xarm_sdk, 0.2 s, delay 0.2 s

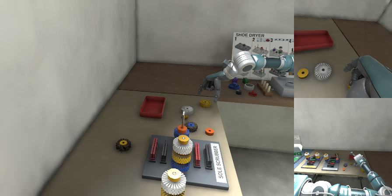R 476 -442 98, 22 21 -95, 68 -74 -1, 56, tips 15 -2 124, 15 95 126, 6 43 74, -10 40 66, -22 39 59. Base. Camera 649 488 538, 12 -88 -45, -99 -13 1
arm.set_servo_cartesian([475.8, -442.1, 98.4, -179.5, -17.9, 42.5])
arm.set_gripper_position(497)
arm.move_thumb(15.1, -2.0, 124.4)
arm.move_index(14.9, 95.1, 125.5)
arm.move_middle(6.2, 43.3, 73.7)
arm.move_ring(-9.8, 40.4, 65.9)
arm.move_little(-21.6, 39.2, 59.1)
base.move(0.0, 0.0, 0.0)

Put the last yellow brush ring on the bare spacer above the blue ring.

arm.set_servo_cartesian([449.8, -525.5, 68.0, -179.9, -21.2, 42.7])
arm.set_gripper_position(496)
arm.move_thumb(14.4, -1.9, 124.2)
arm.move_index(14.9, 95.2, 125.5)
arm.move_middle(6.2, 43.3, 73.8)
arm.move_ring(-9.8, 40.1, 65.7)
arm.move_little(-21.2, 39.4, 58.7)
base.move(0.0, -0.1, 0.0)
